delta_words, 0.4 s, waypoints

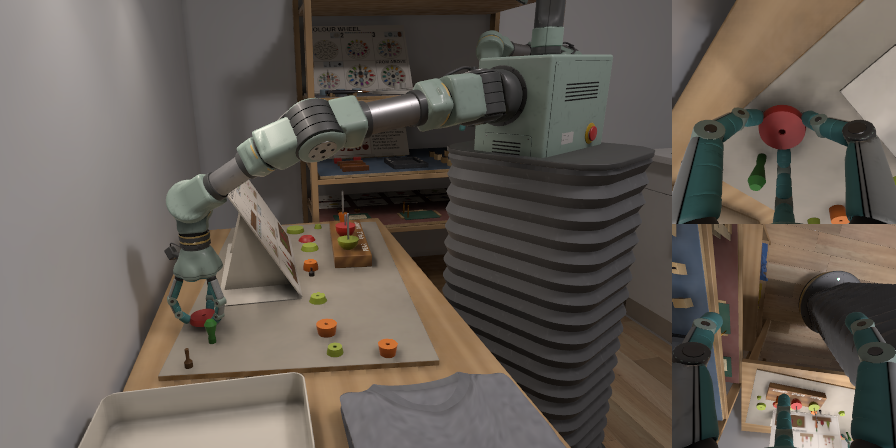R 475 169 1540, 0 100 0, -20 0 -98, 142, tips 0 -82 147, 71 41 147, -71 41 147. L -287 466 876, 0 100 1, 12 -1 99, 51, tips 0 31 146, 30 -17 146, -29 -17 146. Base. Camera 1306, -1 30 95, 100 3 0

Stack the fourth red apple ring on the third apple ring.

R right 0 L right 5 up 158 away 10 ccw 4 close 15t500492497i490506497m510506496 B500500500
